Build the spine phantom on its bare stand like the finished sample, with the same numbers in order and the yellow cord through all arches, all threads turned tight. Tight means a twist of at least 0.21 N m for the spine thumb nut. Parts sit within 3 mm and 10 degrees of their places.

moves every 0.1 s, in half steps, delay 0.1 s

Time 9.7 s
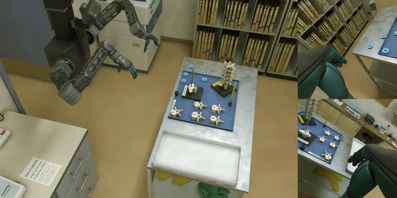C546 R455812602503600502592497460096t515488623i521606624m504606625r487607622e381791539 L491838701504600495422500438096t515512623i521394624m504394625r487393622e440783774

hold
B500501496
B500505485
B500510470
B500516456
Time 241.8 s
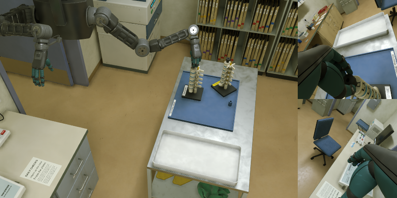C546 R360753531502600497478497402096t515488623i521606624m504606625r487607622e285722601 L563828643501600502499498600022t517471624i524435625m507434625r490458556e481801662

L502498499498600501500
L502498499499588503500
L502498499499574503500
L502498499498552501500
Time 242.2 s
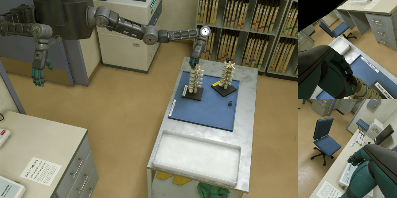C546 R360753531502600497478497402096t515488623i521606624m504606625r487607622e285722601 L564828643501600501559499581022t516471624i524435625m507434625r490458556e494780665

L499498498500526500500
L499498498
hold
hold
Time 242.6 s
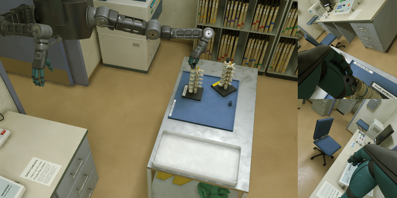C546 R360753531502600497478497402096t515488623i521606624m504606625r487607622e285722601 L564828643501600501568499573022t516471624i524435625m507434625r490458556e496774664

L501498497499496503500t499493498i499504499m500504498r500499500
L501498497498488501500t500499500i500501500m500501500r500499500
L501496497500472500500t500502500i500498500m500498500r500501500
L499496498500452500500t500504500i500496500m500496500r500501500
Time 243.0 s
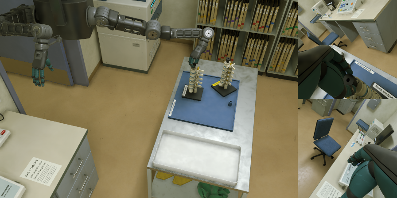C546 R360753531502600497478497402096t515488623i521606624m504606625r487607622e286722601 L564827642500600500561499580024t516473624i524434625m507433625r490457556e494779665

L500496500500428500500i500496500
L498498501500412500500e443604484
L498500501501400502500t500501500r500500501
L499498498501392502500t500501500r500501505
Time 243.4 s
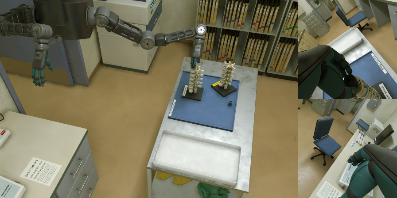C546 R360753531502600497478497402096t515488623i521606624m504606625r487607622e286722601 L564827642500600501504499600031t516476624i524430625m507430625r490458556e483799662

L498500501500388500500t499501500r500502506
L497500499500388500500i499499500r500502506
L499498498500388500500t499501500r500500505e431550438
L501498497502388499500r500500504
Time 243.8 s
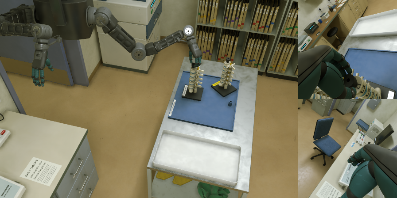C546 R360753531502600497478497402096t515488623i521606624m504606625r487607622e286722601 L563827642500600500430500571032t515477624i524430625m507430625r490460563e468813652

L499500498502388499500
L500498500502388499500
L502498499500388500500
L503498497501388502500
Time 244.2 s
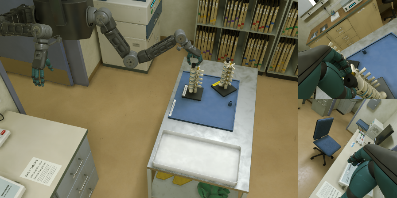C546 R360753531502600497478497402096t515488623i521606624m504606625r487607622e286722601 L563827642500600500400500498033t515477624i523429625m507430625r490460566e458816638

L501500497503388501500
L502500499504388500500
L502500499503388501500
L504498500503386501500
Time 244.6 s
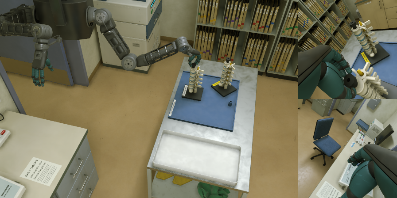C546 R360753531502600497478497402096t515488623i521606624m504606625r487607622e286722601 L563827642500600499433499426033t515477624i523429625m507430625r490460566e460808627

L504498500503386501500
L503500501503388501500
L501500502503392501500
L501500502500400500500e581398515
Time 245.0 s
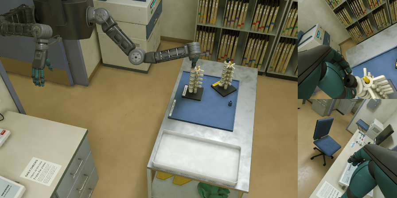C546 R360753531502600497478497402096t515488623i521606624m504606625r487607622e285722601 L564827642500600500508500400033t515477624i523429625m507430625r490460566e475791624

L500500500500410500500
L499502498500424500500m499500500
L501502502500442500500
L500502500500468500500
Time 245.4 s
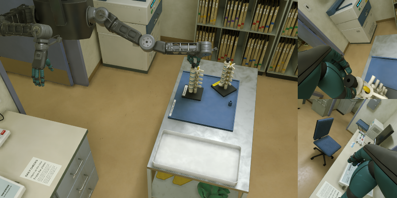C546 R360753531502600497478497402096t515488623i521606624m504606625r487607622e285722601 L564827643500600500560500420033t515477624i523429625m506430625r490460566e490772633

L499502498500488500500
hold
hold
L500500500500504500500t500496500i500504500m500505500
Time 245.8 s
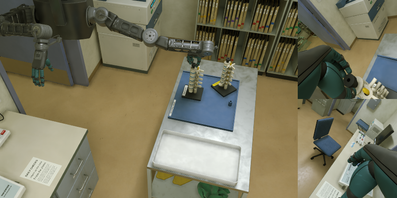C546 R360753531502600497478497402096t515488623i521606624m504606625r487607622e285722601 L564827642500600500564500423033t515477624i523429625m506430625r490460566e491770636

L500502500500506500500
L500502500500508500500t500496500i500504500m500505500
L501500502500514500500t500496500i500504500m500505500
L500502500500530500500t500499500i500504500m501500500
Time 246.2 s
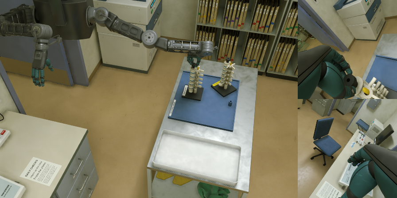C546 R360753531502600497478497402096t515488623i521606624m504606625r487607622e286722601 L564827642500600500559500419024t515473624i523433625m506435626r490460566e489773633

L500502500499550498500t500498500i500501500m500501500e452560447
L499502498499574498500t501493498i500502499m500503498r500499499e428570431
L499500498500592500500t501487496i499505498m500507497r500500497
L499500498500604500500t501487496i499506498
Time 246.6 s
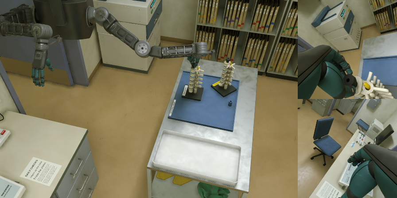C546 R360753531502600497478497402096t515488623i521606624m504606625r487607622e286722601 L563828642500600499514499401022t516471624i524433625m506435625r490460564e476787621

L500500500502610499500t500488497i499508498m500508497r500500497
L500500500501614497500r500500497e420580498
L500500500500614500500
L500500500500614500500m500507498r500500497
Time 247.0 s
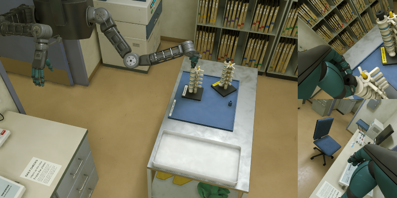C546 R360753531502600497478497402096t515488623i521606624m504606625r487607622e286722601 L563828642500600500446500416022t515471624i523434625m506435625r490460561e463800619

L500500500500612500500e468544527
L500500500499612498500r500499497
L500500500499612498500
L500500500500614500500
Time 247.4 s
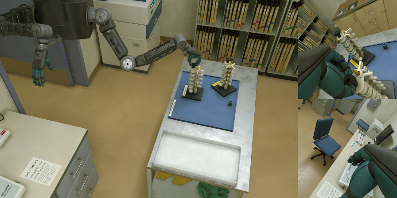C546 R360753531502600497478497402096t515488623i521606624m504606625r487607622e285722601 L563828642500600500402500481022t515472624i524434625m506436625r490459558e456809624

L500500500498614501500r500499499
L500500500498614501500
L500500500498614501500
L500500500498614501500r500499499
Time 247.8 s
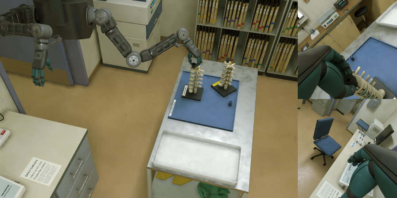C546 R360753531502600497478497402096t515488623i521606624m504606625r487607622e285722601 L563828643501600501426500567022t515471624i524434625m506436625r490458556e467810641

L500500500498614501500
L500500500498614501500
L499500498499612503500
L499500498499606503500
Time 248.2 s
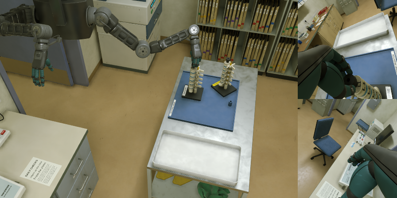C546 R360753531502600497478497402096t515488623i521606624m504606625r487607622e285722601 L564828643501600501489500599022t516471624i524434625m506436625r490457556e478803652

L499498498500600500500
L500498500500590500500
L500500500500574500500
L498500501498550501500
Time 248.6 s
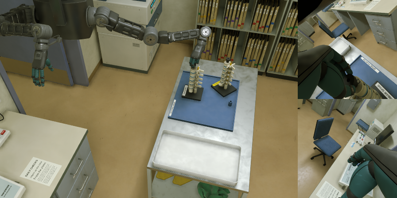C546 R360753531502600497478497402096t515488623i521606624m504606625r487607622e285722601 L564828642501600501560499580022t516472624i524434625m506436625r490457556e494779662

L498500501498524501500
hold
hold
hold
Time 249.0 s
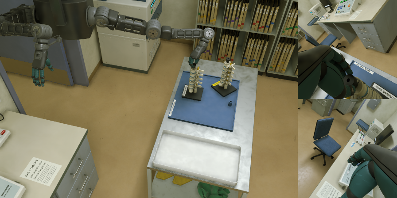C546 R360753531502600497478497402096t515488623i521606624m504606625r487607622e285722601 L564828642500600500568500573022t515472624i524435625m506436625r490457556e496772662

L498500501500494500500t500493498i500503499m500504498
L498500501502488499500t500499500i500501500m500501500
L498498501503472501500t500502500i500498500m500498500
L500496500501452502500t501504500i500496500m500496500e468574507
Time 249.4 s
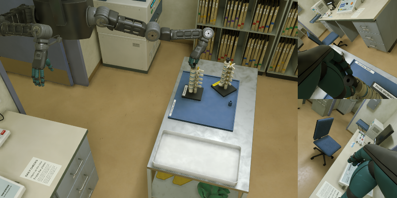C546 R360753531502600497478497402096t515488623i521606624m504606625r487607622e285722601 L564828642501600501564499577024t514473624i524434625m506435626r490457556e495776662

L500498500500426500500i500496500m500496500
L498500501500408500500i500498500m500497500
L497500499500396500500t500501500i500499500m500497500r500501504
L498500501500390500500i500499500r500502506e428584451
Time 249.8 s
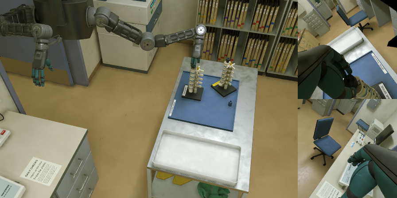C546 R360753531502600497478497402096t515488623i521606624m504606625r487607622e286722601 L563827642500600501503499600031t515476624i524430625m506430625r490458556e482800660

L498500501500388500500r500502508
L499498498500388500500
L499498498500388500500r500500504
L500498500500388500500r500500502e435532432
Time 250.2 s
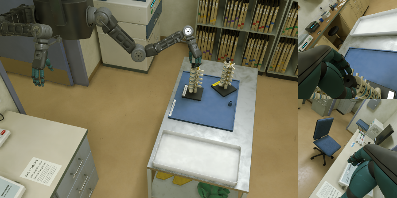C546 R360753531502600497478497402096t515488623i521606624m504606625r487607622e286722601 L563827642500600501436499577033t515477624i524430625m506429625r490460564e471810651

L499498498502388499500
L501498497502388499500
L502498499502388499500
L502500499502388499500
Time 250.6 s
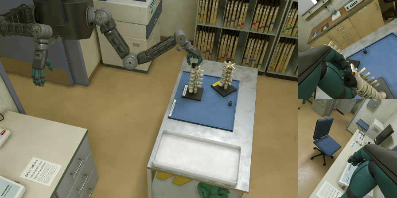C546 R360753531502600497478497402096t515488623i521606624m504606625r487607622e286722601 L563827642500600500400500496033t515477624i524429625m506429625r490460566e457814633

L501500497503388501500
L502500499503388501500
L504498500503388501500e538452468
L503500501503388501500
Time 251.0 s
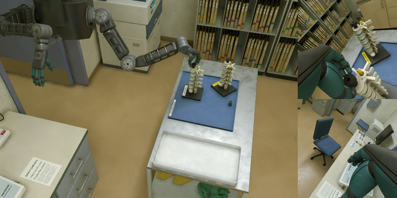C546 R360753531502600497478497402096t515488623i521606624m504606625r487607622e286722601 L563827642500600500427500431033t515477624i524429625m506429625r490460566e457809624

L503500501503386501500
L502498499500386500500
L503498501500390500500
L501502502502394499500
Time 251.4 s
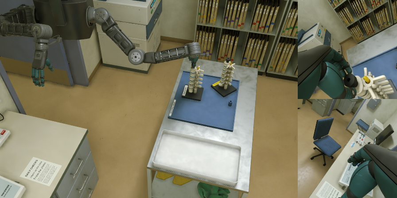C546 R360753531502600497478497402096t515488623i521606624m504606625r487607622e285722601 L563827642500600500511500401033t515477624i524429625m506429625r490460566e475790622

L501502502502406499500
L501502502500422500500
L500502500498448501500
hold
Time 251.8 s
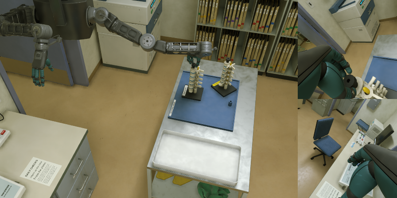C546 R360753531502600497478497402096t515488623i521606624m504606625r487607622e285722601 L564827643500600501560500420033t515477624i524429625m506429625r490460566e487775631

hold
L498502496500500500500
hold
L500500500
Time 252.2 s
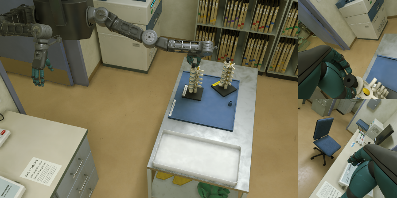C546 R360753531502600497478497402096t515488623i521606624m504606625r487607622e286722601 L563828642500600501564500423033t515477624i524429625m506429625r490460566e490771635

hold
Li500501500m500502500
L500502500500502500500t500496500i500504500m500505500
L500502500500504500500i500504500m500505500
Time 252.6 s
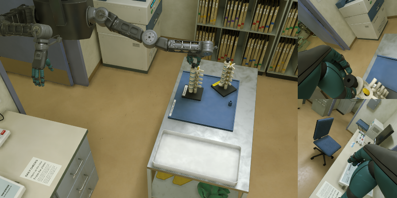C546 R360753531502600497478497402096t515488623i521606624m504606625r487607622e286722601 L563828642500600500564500423030t515476624i524431625m506431625r490460566e490772634

L500502500500508500500t500496500i500504500m500505500
L502500499500510500500t500496500i500505500m500505500
L502502499500522500500t500501500i499500500m500501500
L500502500500540500500t500496499i499502499m500503498
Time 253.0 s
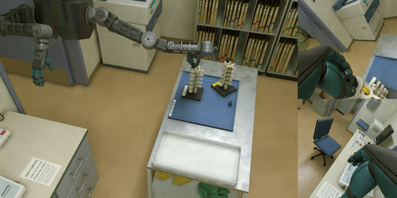C546 R360753531502600497478497402096t515488623i521606624m504606625r487607622e286722601 L563828642500600500556500417024t515473624i524433626m506435626r490460566e488775631

L499502498500564500500t501490497i499505498m500505497r500500497e438562440
L500500500500586500500t501486496i499507498m500507497
L500500500500602500500r500500497
L500500500500610500500t500489497r500500497
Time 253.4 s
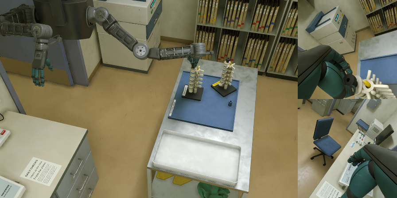C546 R360753531502600497478497402096t515488623i521606624m504606625r487607622e286722601 L563828642500600500502500400022t516471624i523434625m506435625r490460563e473790621

L500500500499612498500
L500500500499612498500r500500497
L499500498502612499500r500499497e443560514
L499500498502612499500
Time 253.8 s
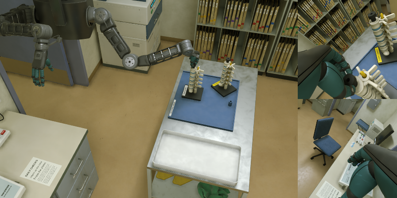C546 R360753531502600497478497402096t515488623i521606624m504606625r487607622e286722601 L563828642500600500429500430022t515471624i523434625m506435625r490459559e458805620

L500500500500614500500
L500500500498614501500r500499498e501530548
L500500500498614501500
L500500500500614500500
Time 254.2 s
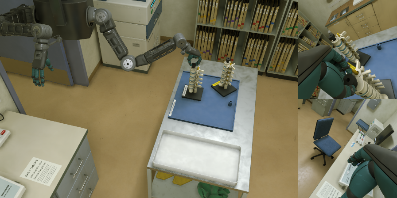C546 R360753531502600497478497402096t515488623i521606624m504606625r487607622e286722601 L563828643500600501400500494022t515471624i523433625m506435625r490458557e456811626

L499500498498614501500
L499500498498612501500
L499500498498612501500
L497500499498614501500
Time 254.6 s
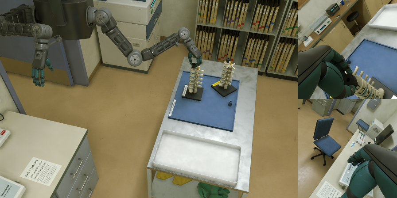C546 R360753531502600497478497402096t515488623i521606624m504606625r487607622e285722601 L563828643501600502435499576022t515471624i523434625m506435625r490458556e468810644

L500498500498614501500
L500498500498614501500e577432560
L500498500499608503500
L499498498499600503500
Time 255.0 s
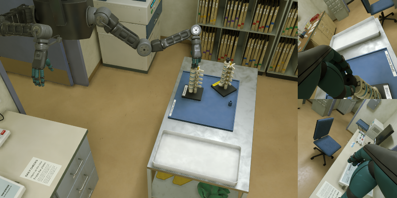C546 R360753531502600497478497402096t515488623i521606624m504606625r487607622e285722601 L564828642500600501510499599022t515472624i523434625m506435625r490458556e484797657

L499498498500592500500
L500498500499578498500
L500498500500562500500
L498498501500538500500
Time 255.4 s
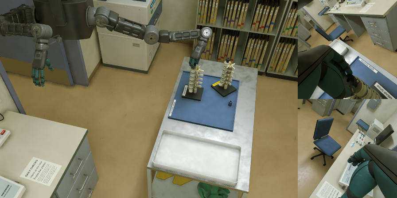C546 R360753531502600497478497402096t515488623i521606624m504606625r487607622e285722601 L564828642501600500559499581022t515472624i523434625m506435625r490458556e493782662

hold
hold
hold
L500498500501494502500t501490498i500505499m500505499r500499500
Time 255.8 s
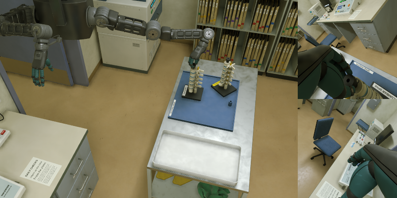C546 R360753531502600497478497402096t515488623i521606624m504606625r487607622e286722601 L564828642501600500568499573022t515472624i523434625m506435625r490458556e496774662

L503496501501488502500t500496499i500502499m500502499
L503496501500470500500t500501500i500499500m500499500r500501500
L501496502500450500500t500503500i499497500m500497500r500501500
L498498501500428500500t500504500i499497500m500497500
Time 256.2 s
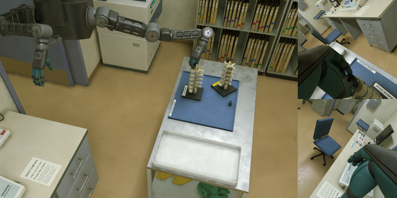C546 R360753531502600497478497402096t515488623i521606624m504606625r487607622e286722601 L564828642500600500556499583025t514473624i524433625m506434625r490458556e494778662

L500498500500412500500i500498500
L497500499500400500500m500497500r500501502
L498500501500392500500r500501505
L498500501500388500500i500499500r500502506
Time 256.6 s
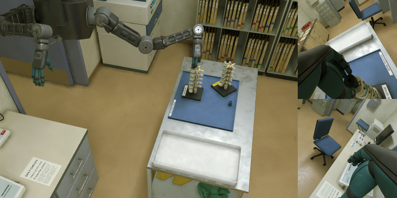C546 R360753531502600497478497402096t515488623i521606624m504606625r487607622e286722601 L564827642500600500494500600031t514476624i523430625m506431625r490459557e483799658

L500500500500388500500t501501501r500501506e428556436
L499498498500388500500r500500505
L499498498500388500500
L500498500503388501500r500500502
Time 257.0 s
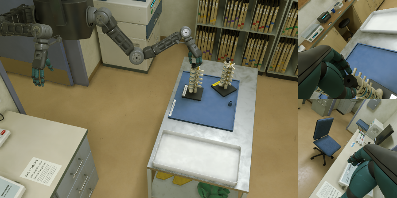C546 R360753531502600497478497402096t515488623i521606624m504606625r487607622e286722601 L563827642500600500423500564033t515477625i523429625m506430625r490460565e468811645

L502498499503388501500
L502498499502388499500
L501500497502388499500
L501500497503388501500
